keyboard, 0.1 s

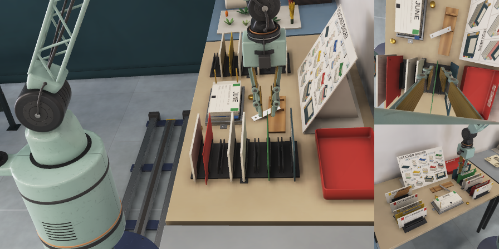R 134 802 1235, -1 100 2, 99 1 -13, 24. Camera 942, -8 56 83, 99 13 0

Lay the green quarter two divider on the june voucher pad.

> a1 f6 s9
